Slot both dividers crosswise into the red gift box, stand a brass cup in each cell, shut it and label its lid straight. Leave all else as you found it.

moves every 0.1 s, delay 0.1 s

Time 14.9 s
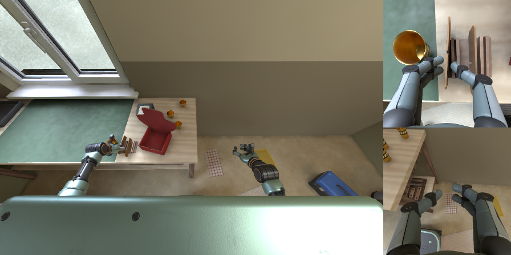C558 R570675325488564576599500515018t500482646i512517646m488517646e586619202 L379703336493590544599511493013t500516645i512485646m488485646e400619237 E500557

Lt500497500i500504500m500504500
Lt500496500i500505500m500505500
hold
Lt500496500i500505500m500505500
Lt500496500i500505500m500505500
Lt500496500i500505500m500505500
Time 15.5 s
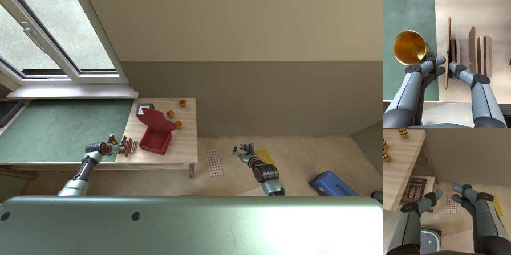C558 R570675325488564576599500515018t500482646i512517646m488517646e586619202 L379703336493590544599511493003t500511645i512491647m488491647e400619237 E500557

L501499498t500498500i500505500m500505500
L501495498t500497499i500502499m500502499
L501489499t500493496i500505497m500505497
L501481499t500489495i500507496m500507496
L501475499t500490495
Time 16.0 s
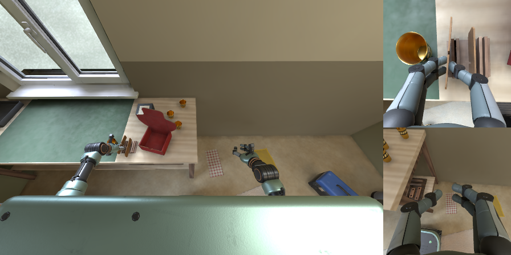C558 R570675325488564576599500515018t500482646i512517646m488517646e586619202 L379701336493590544599511493000t500510645i512493647m488493647e399618236 E500557

L501478498t500490496i500508497m500508497
L501486498
L501493498
L501498499
hold
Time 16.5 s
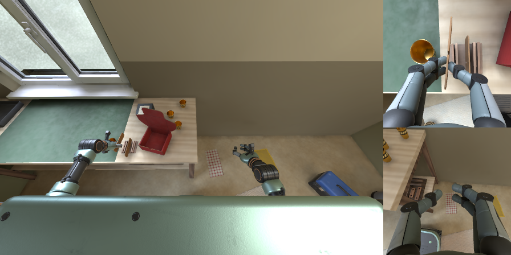C558 R570675325488564576599500515018t500482646i512517646m488517646e586619202 L379692336493590544599511493000t500509645i512493647m488493647e394615233 E500557

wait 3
L500499499
hold
hold
L500500498
hold
hold
L501487498
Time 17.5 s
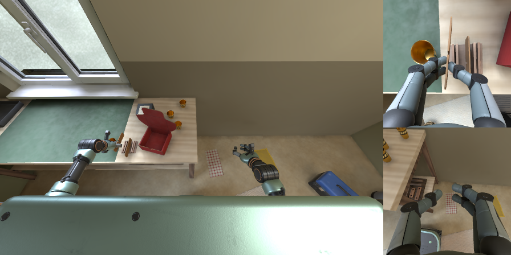C558 R570675325488564576599500515018t500482646i512517646m488517646e586619202 L378692336493590544599511493000t500509645i512493647m488493647e394615233 E500557

L504475499
L518476500500501500500
L534483501500503500500
L546491503500504499500
L551496504500504499500
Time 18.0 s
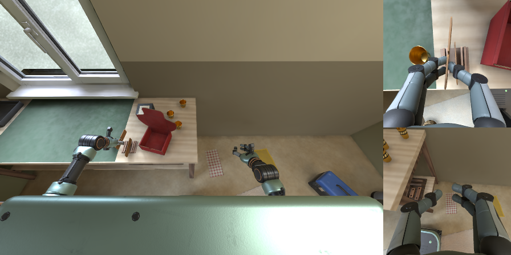C558 R570675325488564576599500515018t500482646i512517646m488517646e586619202 L389682337495590544599511490000t500509645i512493647m488493647e393614231 E500557

L552498503500504499500
L554498503500504499500
L553498503500504499500
L552498504500504499500
L550499503500504499500
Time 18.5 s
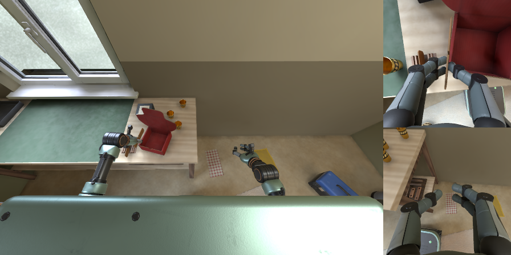C558 R570675325488564576599500515018t500482646i512517646m488517646e586619202 L420681340500590544598509482000t500509645i512493647m488493647e418627233 E500557

L547499502500503499500
L535499502500502499500
L522499501500502499500
L510501500
L503501499
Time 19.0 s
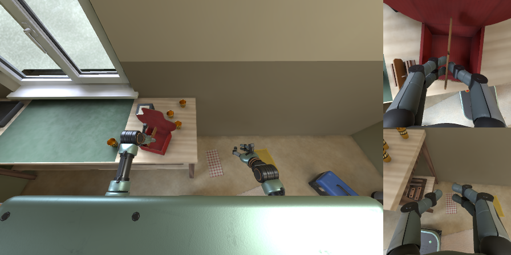C558 R570675325488564576599500515018t500482646i512517646m488517646e586619202 L435680341503590544597507478000t500509645i512493647m488493647e434630234 E500557

hold
hold
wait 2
L502503500501500501500
L502507502
L502513504
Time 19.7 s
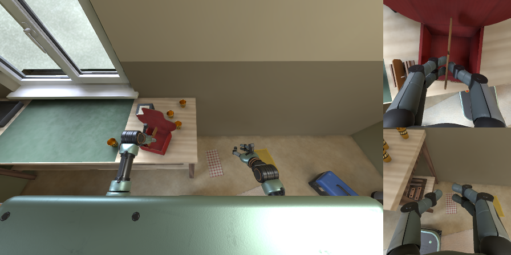C558 R570675325488564576599500515018t500482646i512517646m488517646e586619202 L436681342503590544597508478000t500509645i512493647m488493647e434630234 E500557

L502517505
L502521503500500501500
L502523501
L501524499
L501523498
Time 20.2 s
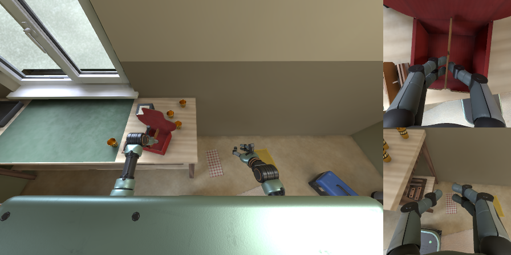C558 R570675325488564576599500515018t500482646i512517646m488517646e586619202 L436691344502590544597509478000t500509645i512493647m488493647e437631237 E500557

L501523498
L501521499
L501515499
L501509499
L501504499
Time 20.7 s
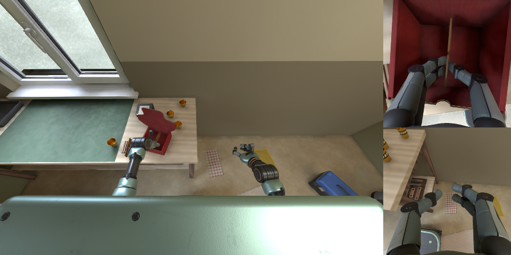C558 R570675325488564576599500515018t500482646i512517646m488517646e586619202 L436702344502590544597509478000t500509645i512493647m488493647e437631239 E500557

hold
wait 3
L500501499
L500503499
L501504499
L501504499
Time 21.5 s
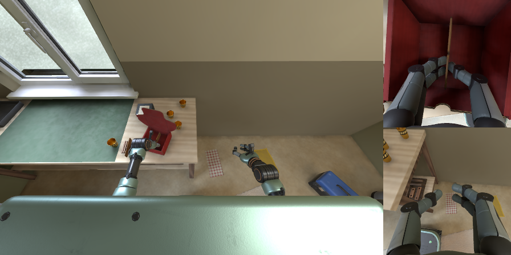C558 R570675325488564576599500515018t500482646i512517646m488517646e586619202 L436703344502590544597509478000t500509645i512493647m488493647e437630239 E500557

L501500498
hold
hold
hold
hold
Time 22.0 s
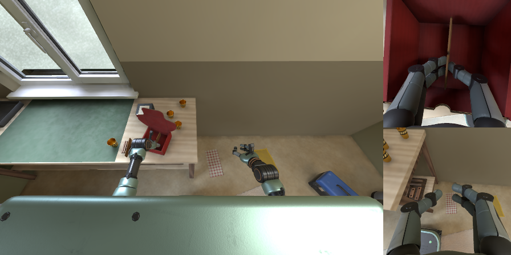C558 R570675325488564576599500515018t500482646i512517646m488517646e586619202 L436704344502590544597509478000t500509645i512493647m488493647e437631239 E500557

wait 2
L501501499t500493496i500506497m500506497
Lt500497499i500502499m500502499
Lt500501500i500499500m500499500
Lt500502500i500498500m500498500
Lt500503500i500497500m500497500
Lt500504500i500496500m500496500
Lt500506500i500494500m500494500
Lt500504500
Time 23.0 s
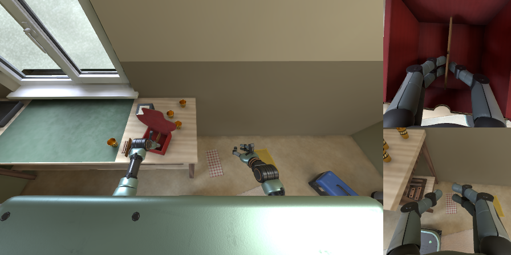C558 R570675325488564576599500515018t500482646i512517646m488517646e586619202 L436704344502590544597509478006t500513645i512489647m488489647e437631239 E500557

hold
hold
L501499499
L501493499
L501485498t500502500i500498500m500498500
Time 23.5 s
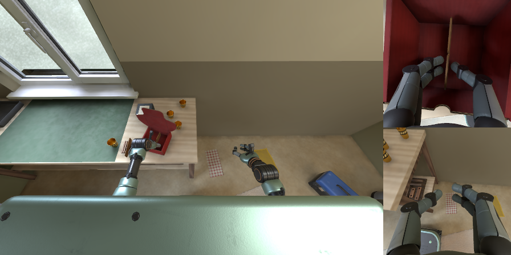C558 R570675325488564576599500515018t500482646i512517646m488517646e586619202 L436703344502590544597509478013t500516645i512485647m488485647e437631239 E500557

L501472498
L500462499500501501500i500498500m500498500
L498465499499509504500
L495475498497518508500
L492485499496526511500
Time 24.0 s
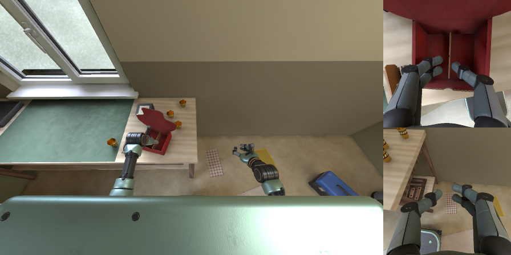C558 R570675325488564576599500515018t500482646i512517646m488517646e586619202 L435688344502590543594513469017t500518645i512483647m488483647e436631237 E500557

L490491499496531513500
L489495498495533514500
L488496498495533514500
L486497498495534513500
L483497498495533512500
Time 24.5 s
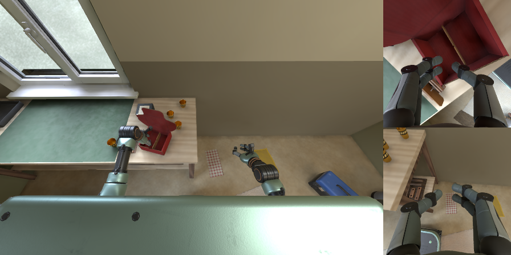C558 R570675325488564576599500515018t500482646i512517646m488517646e586619202 L428683343502595533550527418017t500518645i512483647m488483647e428629242 E500557

L480497498495534512500
L478498499495534511500
L477499498494534510500
L476498498494534509500
L475498497494534508500
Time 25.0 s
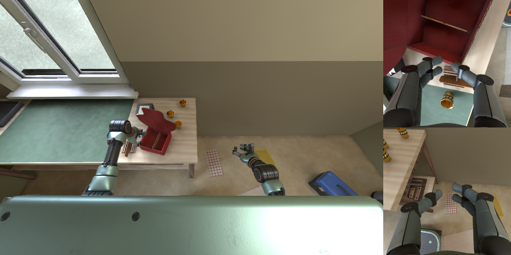C558 R570675325488564576599500515018t500482646i512517646m488517646e586619201 L416682342501598521486521403017t500518645i512483647m488483647e418626248 E500557

L474498497494535508500
L475499496494535506500
L476500497494535505500
L477501497495536505500
L479502497495536504500
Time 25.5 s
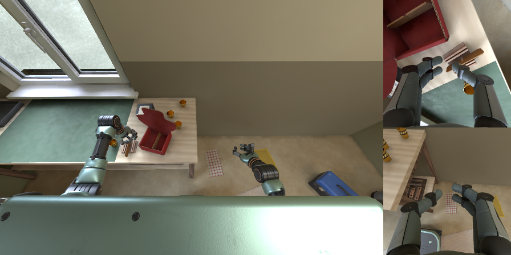C558 R570675325488564576599500515018t500482646i512517646m488517646e586619201 L402682341500599510427507432017t500518645i512483647m488483647e410621254 E500557

L482503496495536503500
L484503496496536502500
L485505496496535502500
L486507497496531502500
L491512497497520502500
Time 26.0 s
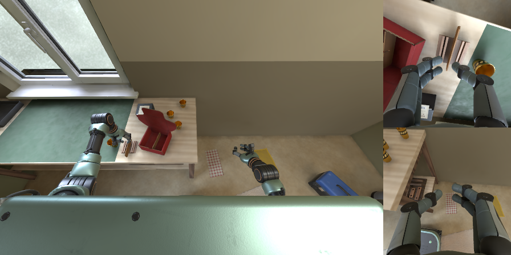C558 R570675325488564576599500515018t500482646i512517646m488517646e586619201 L392685339500600501400500490017t500518645i512483647m488483647e407618259 E500557

L497515498499509501500
L501511498
hold
hold
hold
L500503499
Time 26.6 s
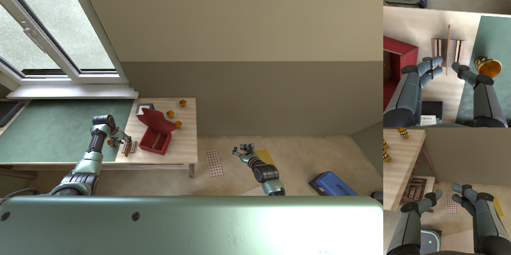C558 R570675325488564576599500515018t500482646i512517646m488517646e586619201 L391689339499600500400499498017t500518645i512483647m488483647e408618260 E500557

L500507499500501500500
L501512499
L500517499
L500518499
L501517498
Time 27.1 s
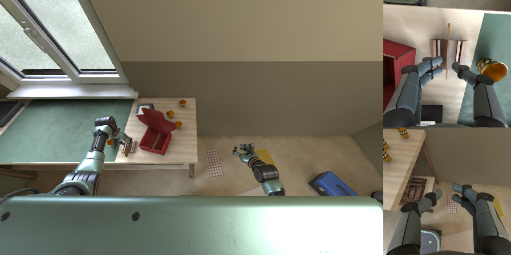C558 R570675325488564576599500515018t500482646i512517646m488517646e586619201 L391696340500600500400500499017t500518645i512483647m488483647e410618263 E500557

L501513498
L501508498
L501503498
L501501498
hold
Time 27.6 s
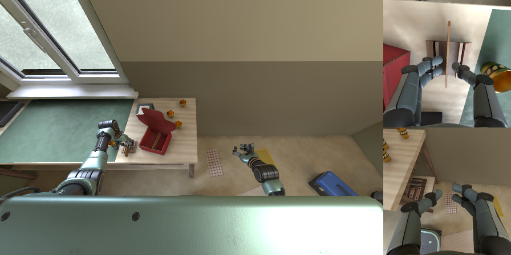C558 R570675325488564576599500515018t500482646i512517646m488517646e586619201 L391701339500600500400500499017t500518645i512483647m488483647e411618264 E500557

Lt500496500i500505500m500504500
Lm500505500
Lt500496500i500505500m500505500
Lt500496500i500506500m500505500
Lt500496500i500505500m500505500
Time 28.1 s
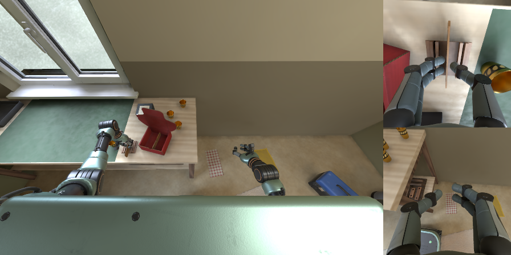C558 R570675325488564576599500515018t500482646i512517646m488517646e586619201 L391701339500600500400500499008t500513645i512488647m488488647e411618264 E500557

Lt500496500i500506500m500505500
Lt500496501i500506500m500506500
Lt500496501
Lt500495498i500504498m500504498
Lt500485492i500511494m500511494
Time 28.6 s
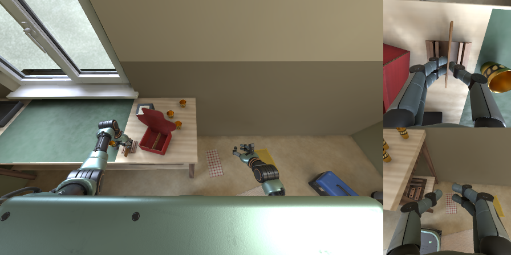C558 R570675325488564576599500515018t500482646i512517646m488517646e586619201 L391701340499600500400499499000t500510647i512493648m488493648e411618264 E500557

Lt500476484i500519489m500518489
Lt500475484i500520489m500520489
L501498499t500475484i500521488m500521489
L501494498t500476486i500521489
L501489498
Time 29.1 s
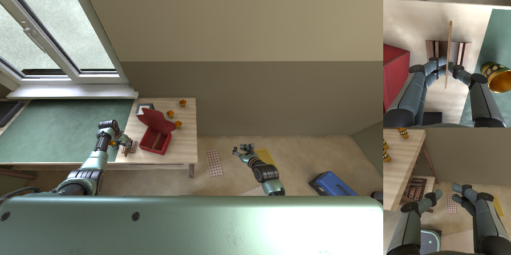C558 R570675325488564576599500515018t500482646i512517646m488517646e586619201 L391700339499600500400499499000t500508644i512494646m488494646e411618264 E500557

L501481498
L501475499
L501478498
L501486498
L501492499
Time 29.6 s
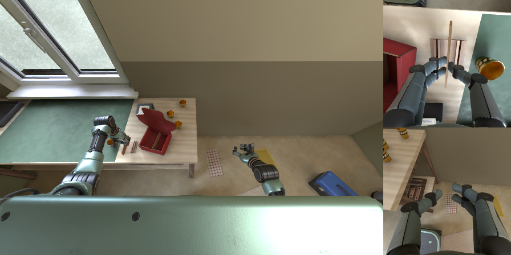C558 R570675325488564576599500515018t500482646i512517646m488517646e586619201 L391690339499600500400499499000t500508645i512494646m488494646e408618260 E500557

hold
hold
L501500498
L501498498
L501487498
L503477499500497500500
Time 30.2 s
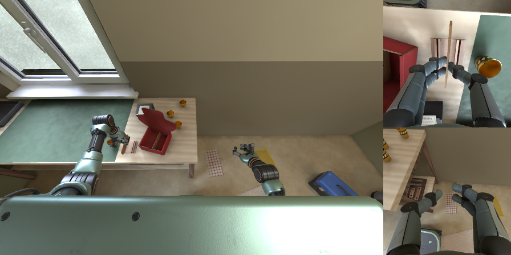C558 R570675325488564576599500515018t500482646i512517646m488517646e586619201 L391687339500600500400500499000t500508645i512494646m488494646e407618260 E500557

L510479501500487500500
L518485504500476499500
L525491506500471499500
L530494508500469499500
L537497509500467499500
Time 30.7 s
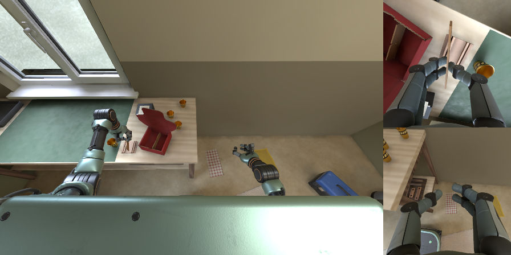C558 R570675325488564576599500515018t500482646i512517646m488517646e586619201 L400680342501600500407501464000t500508645i512494646m488494646e409619261 E500557

L541500509500467499500
L544501509499467500500
L545500510500467500500
L545499509500468499500
L546498506500469499500
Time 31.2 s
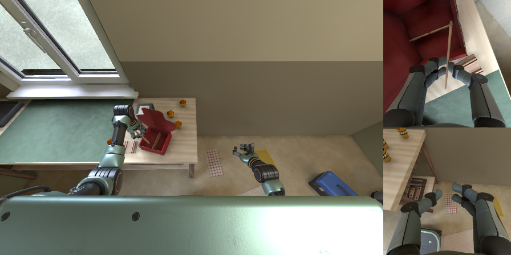C558 R570675325488564576599500515018t500482646i512517646m488517646e586619201 L424680349502600500451501413000t500508645i512494646m488494646e429622267 E500557

L538497503500476499500
L528498501500483499500
L514499500500491500500
hold
hold
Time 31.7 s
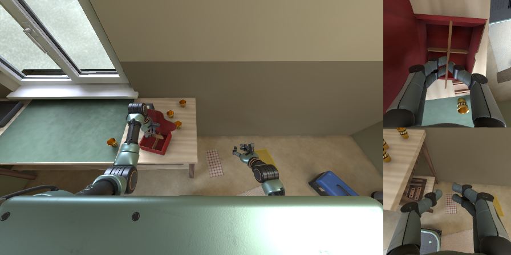C558 R570675325488564576599500515018t500482646i512517646m488517646e586619201 L437679350503600501476501403000t500508645i512494646m488494646e437623268 E500557

hold
L500504498501500500500
L501508499501499501500
L501513499
L501517499501499501500
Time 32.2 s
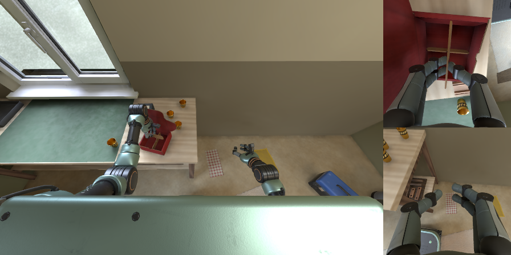C558 R570675325488564576599500515018t500482646i512517646m488517646e586619201 L436681350502600501477502403000t500508645i512494646m488494646e438623268 E500557

L500520499
L500520498
L501515499
L501509498t500476485i500522488m500520490
L501504499
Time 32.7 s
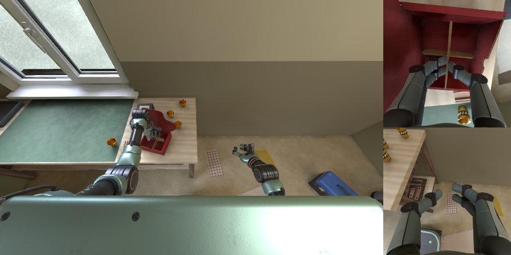C558 R570675324488564576599500515018t500482646i512517646m488517646e586619201 L436691351501600502477502403000t500508645i512494646m488494646e438623268 E500557

L501501498
hold
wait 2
L501501498
L501502498500501500500
L501504498
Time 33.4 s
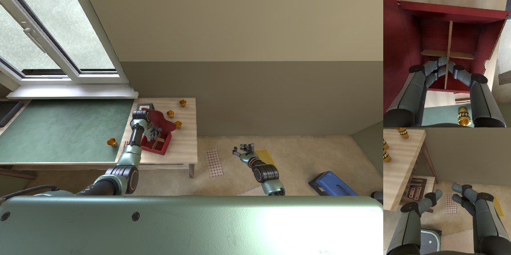C558 R570675325488564576599500515018t500482646i512517646m488517646e586619201 L436692350501600502477502403000t500508644i512494646m488494646e438623268 E500557

L501505499
L501506499500500501500
L501505498
L501505498
L501506498
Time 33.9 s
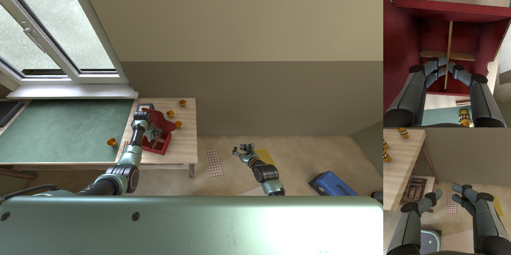C558 R570675325488564576599500515018t500482646i512517646m488517646e586619201 L436695350501600502477502403000t500508644i512494646m488494646e439623269 E500557

L501505498
L501504498
L501504498
L501503499
hold
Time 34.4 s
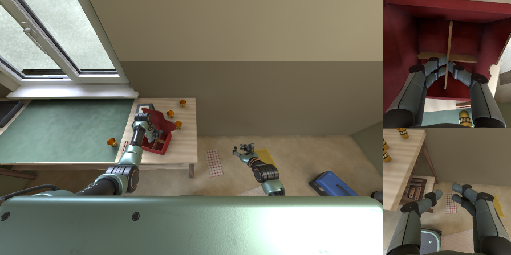C558 R570675325488564576599500515018t500482646i512517646m488517646e586619201 L436697350501600502477502403000t500508644i512494646m488494646e439623269 E500557

hold
hold
Lt500487494i500511495m500510496
L501499498t500501500i500501500m500501500
Lt500502500i500499500m500499500
Lt500502500i500497500m500497500
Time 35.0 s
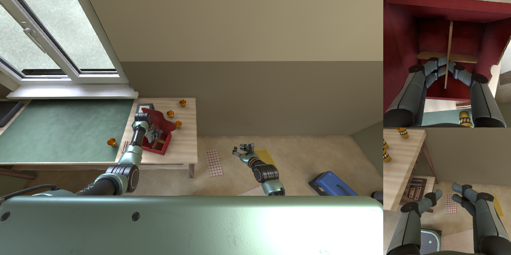C558 R570675325488564576599500515018t500482646i512517646m488517646e586619201 L436697350501600502477502403000t500510645i512494647m488493647e439622269 E500557

Lt500502499i500496499m500496499
Lt500504500i500493500m500494500
Lt500505500
Lt500503500
Lt500501500
